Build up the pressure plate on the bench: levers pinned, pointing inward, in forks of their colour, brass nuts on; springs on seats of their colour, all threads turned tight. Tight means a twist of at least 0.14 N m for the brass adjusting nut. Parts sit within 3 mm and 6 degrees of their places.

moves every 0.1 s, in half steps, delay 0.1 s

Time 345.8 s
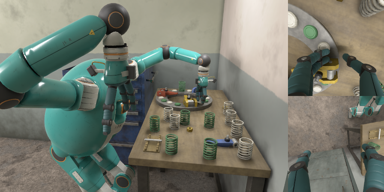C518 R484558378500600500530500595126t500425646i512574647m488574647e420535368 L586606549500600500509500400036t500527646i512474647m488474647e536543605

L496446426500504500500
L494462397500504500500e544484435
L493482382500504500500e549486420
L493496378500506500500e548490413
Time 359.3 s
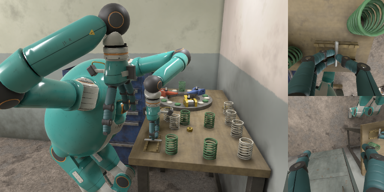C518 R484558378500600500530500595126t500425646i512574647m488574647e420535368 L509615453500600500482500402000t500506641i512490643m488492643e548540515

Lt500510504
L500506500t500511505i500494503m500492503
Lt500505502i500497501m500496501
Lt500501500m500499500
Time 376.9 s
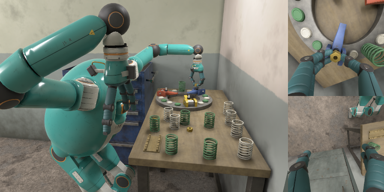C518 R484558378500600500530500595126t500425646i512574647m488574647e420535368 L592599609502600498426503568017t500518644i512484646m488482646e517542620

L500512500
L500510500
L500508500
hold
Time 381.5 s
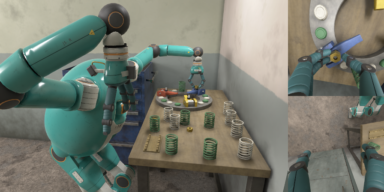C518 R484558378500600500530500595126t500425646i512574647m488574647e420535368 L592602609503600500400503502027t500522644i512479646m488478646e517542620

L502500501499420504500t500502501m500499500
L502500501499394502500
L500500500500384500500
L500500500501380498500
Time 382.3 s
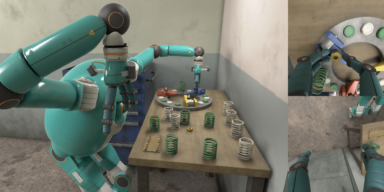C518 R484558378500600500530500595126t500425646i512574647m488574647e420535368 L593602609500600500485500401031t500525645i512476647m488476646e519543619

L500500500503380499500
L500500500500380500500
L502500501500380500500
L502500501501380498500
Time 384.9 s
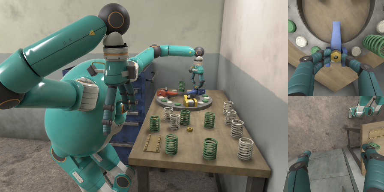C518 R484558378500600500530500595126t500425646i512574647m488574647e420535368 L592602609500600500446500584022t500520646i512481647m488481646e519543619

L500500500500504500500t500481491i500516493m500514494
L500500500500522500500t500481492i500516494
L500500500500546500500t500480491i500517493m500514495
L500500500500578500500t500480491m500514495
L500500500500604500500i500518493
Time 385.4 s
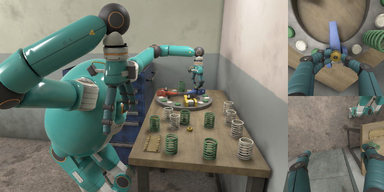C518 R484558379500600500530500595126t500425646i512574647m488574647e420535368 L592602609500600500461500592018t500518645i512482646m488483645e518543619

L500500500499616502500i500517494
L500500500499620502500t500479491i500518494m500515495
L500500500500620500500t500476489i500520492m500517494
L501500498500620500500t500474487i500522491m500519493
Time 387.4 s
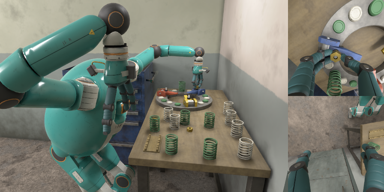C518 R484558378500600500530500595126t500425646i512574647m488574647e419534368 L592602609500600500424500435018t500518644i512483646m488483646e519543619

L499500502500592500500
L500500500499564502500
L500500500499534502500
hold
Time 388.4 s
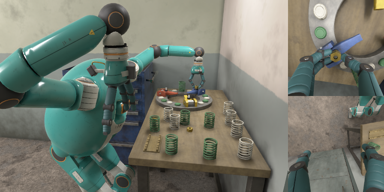C518 R484558378500600500530500595126t500425646i512574647m488574647e419534368 L592602609500600500400500502021t500520645i512481647m488481646e518543619

Lt500503500i500497500m500497500
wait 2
Lt500501500i500498500m500499500
Lt500502500m500498500
L500500500500498500500
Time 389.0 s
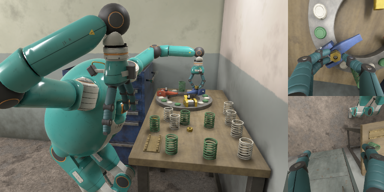C518 R484558378500600500530500595126t500425646i512574647m488574647e419534368 L592602609499600500400499502028t500523645i512477647m488478646e519543619

L500498500500482500500
L503498499501460498500
L503500499501426498500
L500500500500398500500
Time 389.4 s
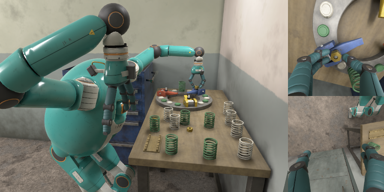C518 R484558378500600500530500595126t500425646i512574647m488574647e419534368 L592602609500600500402500480031t500525645i512476647m488476646e519543619

L500500500500384500500
L500500500501380498500
L501500498501380498500
L502498501501380498500
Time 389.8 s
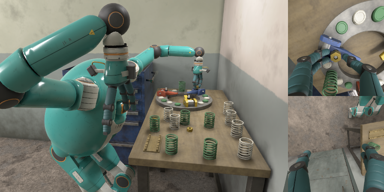C518 R484558378500600500530500595126t500425646i512574647m488574647e419534368 L592602609500600500451500413031t500525645i512476647m488476646e519543619

L502500501500380500500
L500500500500380500500
L500500500500380500500
L500500500503380499500
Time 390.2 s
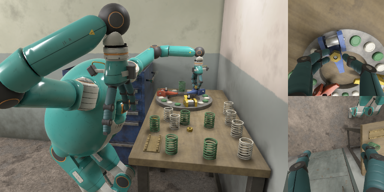C518 R484558378500600500530500595126t500425646i512574647m488574647e419534368 L593602609500600500527500404031t500525645i512476647m488476646e519544619

L502500501503380499500
L502500501501380498500
L500500500501380498500
L500500500500380500500
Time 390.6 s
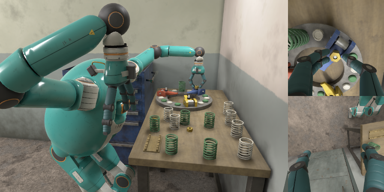C518 R484558378500600500530500595126t500425646i512574647m488574647e419534368 L593602609500600500596500471031t500525645i512476647m488476646e519544619

L499500502500380500500
L500500500501380498500
L500500500501382498500
L499500502501382498500
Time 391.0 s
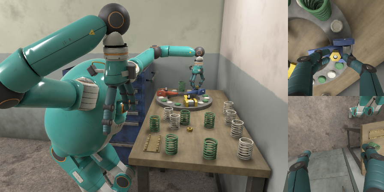C518 R484558378500600500530500595126t500425646i512574647m488574647e419534368 L593602609500600500583500556031t500525645i512476647m488476646e519544619

L499500502500380500500
L500500500500380500500e499496497
L500500500501380498500
L498498499501386498500
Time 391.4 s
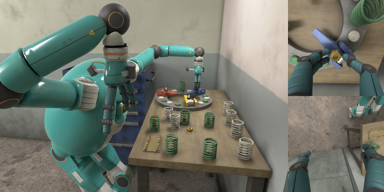C518 R484558378500600500530500595126t500425646i512574647m488574647e419534368 L593602609500600500508500600031t500525645i512476647m488476646e519544619

L497500501500412500500
L500500500500442500500
L500502500500470500500
hold
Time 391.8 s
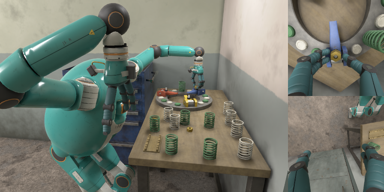C518 R484558378500600500530500595126t500425646i512574647m488574647e419534368 L593602609500600500452500588031t500525645i512476647m488476646e519543619

hold
hold
Lt500496501i500506500m500504501
hold
Lt500496500m500505500
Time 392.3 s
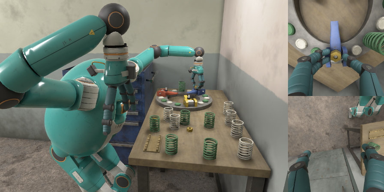C518 R484558378500600500530500595126t500425646i512574647m488574647e419534368 L593602609500600500451500587028t500523645i512479647m488477647e519543619

Lt500499500i500501500m500501500
Lt500492497i500506498m500506498
Lt500485494i500512495m500511496
L500500500500510500500t500488495i500510496m500509496
L500500500500528500500t500487495i500512496m500509497
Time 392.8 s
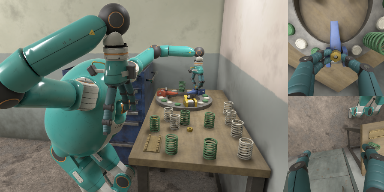C518 R484558378500600500530500595126t500425646i512574647m488574647e419534368 L593602609500600500452500588020t500519645i512481646m488483646e519544619

L500500500500558500500t500484493i500514495m500511496
L500498500499590502500t500482492i500516494m500512496
L500498500499612502500t500481491i500517493m500513495
L500500500500618500500t500481492
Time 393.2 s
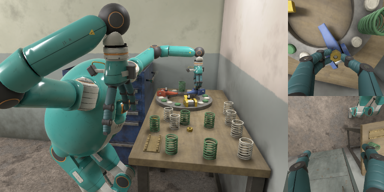C518 R484558378500600500530500595126t500425646i512574647m488574647e419534368 L593602609499600500501500600018t500518644i512482646m488483645e519544619

L500498500500620500500t500480491i500519493m500514495
L500498500500620500500t500476489i500521492m500517494
L500498500499620502500t500474487i500524490m500519492
L500498500499620502500t500473486i500525489m500520492
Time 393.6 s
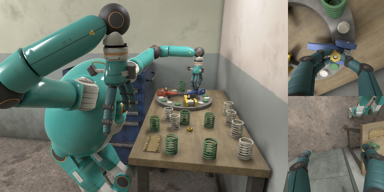C518 R484558378500600500530500595126t500425646i512574647m488574647e419534368 L593603609500600500579500562018t500518644i512482646m488484645e519544619

L501500498500620500500t500474487i500524490m500519492
L501498498500620500500t500475488m500518493
L500498500500620500500e499492497
L500500500497620501500t500477489i500523491m500517494
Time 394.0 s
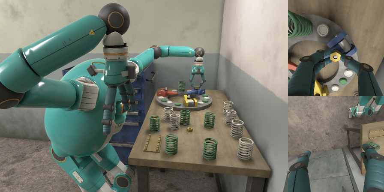C518 R484558378500600500530500595126t500425646i512574647m488574647e419534368 L593603609499600500597501477017t500517644i512482646m488484646e519544619

L500498500497620501500t500478489i500522491m500516493
L500500500500620500500t500480491i500520492m500514494
L500500500500620500500
L499498502500620500500t500479490i500521491m500515494
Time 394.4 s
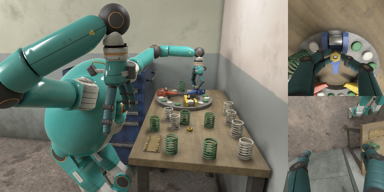C518 R484558378500600500530500595126t500425646i512574647m488574647e419534368 L592603608500600500543500410017t500517644i512482646m488484646e519543619

L499500502499620502500i500521492
L500500500499620502500i500520492m500514494
L500500500497620501500
L500500500497620501500
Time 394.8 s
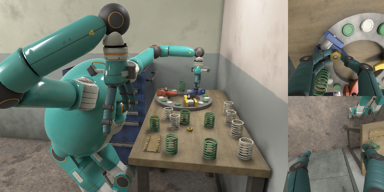C518 R484558378500600500530500595126t500425646i512574647m488574647e419534368 L592603609500600501457500410017t500518644i512482646m488484646e519544619

L500498500500620500500
L500498500500620500500
L500500500499604502500
L500498500499574502500
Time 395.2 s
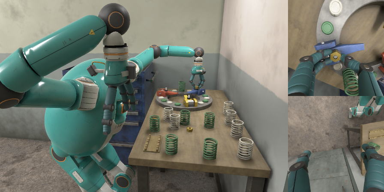C518 R484558379500600500530500595126t500425646i512574647m488574647e419534368 L592603609500600500403500476017t500518644i512482646m488484645e518544620

L500498500499542502500t500481492i500519493m500512496
L500498500500518500500t500486495i500515495m500509497
L498498499500504500500
hold
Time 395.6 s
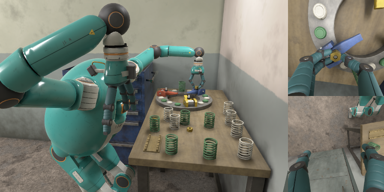C518 R484558379500600500530500595126t500425646i512574647m488574647e419534368 L592603609500600500400500503018t500518645i512482646m488484646e518544620

L500500500m500508497
Lt500493498i500507498m500504499
Lt500500499i500500501m500500501
Lt500501500i500499500m500499500
Lt500503500i500497500m500497500
Lt500503500i500497499m500496499
Lt500503500i500497500m500496500
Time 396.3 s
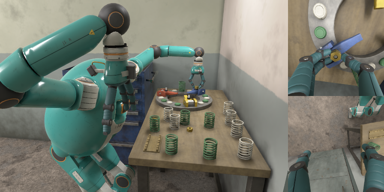C518 R484558379500600500530500595126t500425646i512574647m488574647e419534368 L592603609500600500400500503022t500520645i512479647m488482646e518544620

Lm500497500
Li500498500m500498500
L500500500500492500500t500501500m500498500
L501498498500476500500t500501500
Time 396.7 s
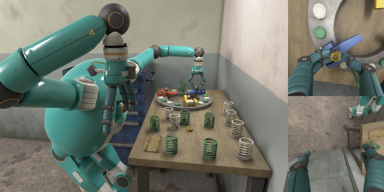C518 R484558378500600500530500595126t500425646i512574647m488574647e419534368 L592603609500600500400500503028t500523645i512477647m488479646e519544619

L501498498500446500500m500498501
L501500498501410498500t500501500
L501500498501388498500
L502500501501382498500
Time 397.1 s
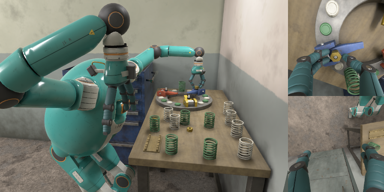C518 R484558378500600500530500595126t500425646i512574647m488574647e419534368 L592603608500600500407500464031t500524645i512476647m488476647e519544619

L502500501500380500500
L500500500500380500500
L501500498501380498500
L501500498501380498500
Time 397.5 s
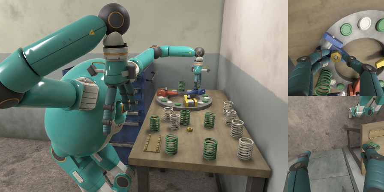C518 R484558378500600500530500595126t500425646i512574647m488574647e419534368 L593603608500600500470500405031t500525645i512476647m488476647e519544619

L500500500500380500500
L501500503500380500500
L502500501501380498500
L500500500503380499500
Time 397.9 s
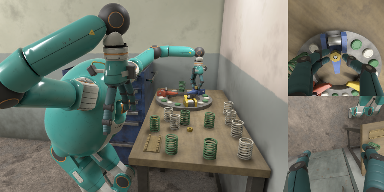C518 R484558378500600500530500595126t500425646i512574647m488574647e419534368 L593602609500600500555500417031t500525645i512476647m488476647e519544619

L500500500500380500500
L502500501500380500500
L502500501500380500500
L500500500501382498500
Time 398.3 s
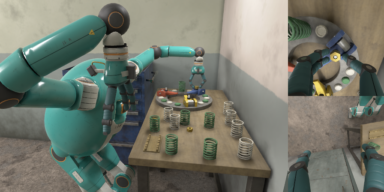C518 R484558378500600500530500595126t500425646i512574647m488574647e419534368 L593602609500600500600500491031t500525645i512476647m488476647e519545619

L498500499501382498500
L497500501500380500500
L499500502500380500500
L499500502502380501500
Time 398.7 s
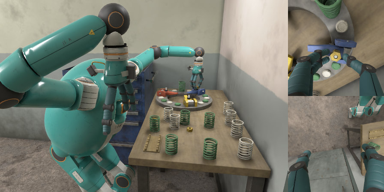C518 R484558378500600500530500595126t500425646i512574647m488574647e419534368 L593602609500600500570500572031t500525645i512476647m488476647e519545619

L500500500503380499500
L500500500501380498500e499492497
L498500499501398498500
L500498500500430500500
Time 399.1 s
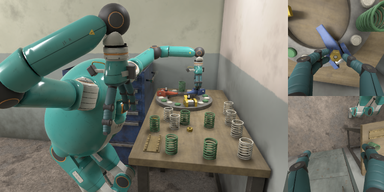C518 R484558378500600500530500595126t500425646i512574647m488574647e419534368 L593603609500600500488499599031t500525645i512476647m488476647e519544619

L499502502500460500500
hold
L498500499500496500500
hold
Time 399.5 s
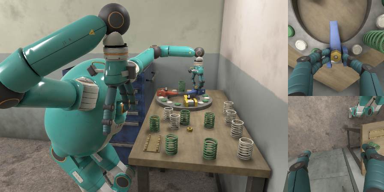C518 R484558378500600500530500595126t500425646i512574647m488574647e419534368 L593603609500600500454500589031t500525645i512476647m488476647e519544619

hold
Lt500496500i500505500m500506500
hold
Lt500496500i500505500m500506500
